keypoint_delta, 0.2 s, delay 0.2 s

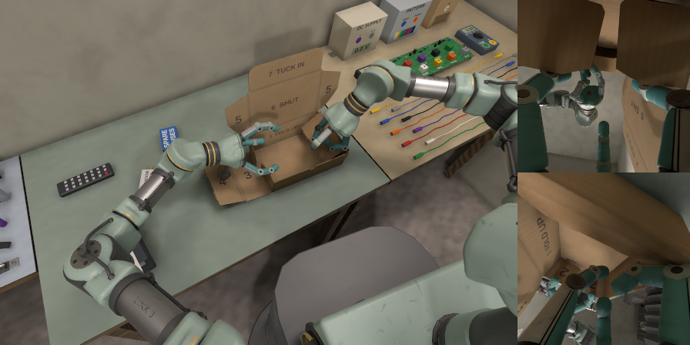R 163 688 507, -49 85 -16, 33 2 -94, 9, tips 0 0 146, 16 10 109, -16 10 108. L 33 653 487, 89 26 37, -45 60 66, 93, tips 0 51 146, 57 -21 145, -45 -26 146. Base. Camera 763, 1 85 52, 100 -1 0

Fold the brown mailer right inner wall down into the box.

R501505500498498495495498504i500499499m500500500 L505508496503498494498500502t500503501i489496501m500500500
